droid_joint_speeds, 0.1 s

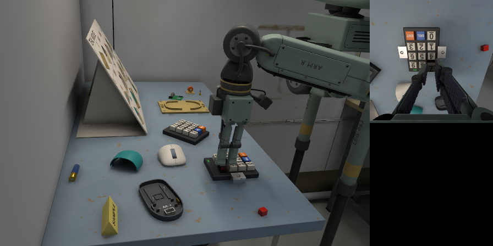R joints -99 98 74 117 76 99 156, 551 268 59, 1 0 -100, -7 100 0, 16. Torso joints 575. Base. Camera 743 843 396, -15 -90 -41, -99 13 7

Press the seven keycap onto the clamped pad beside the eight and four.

[0.00, 0.00, 0.00, 0.00, 0.00, 0.00, 0.00, 0.93, 0.000, 0.000, 0.000, 0.00]
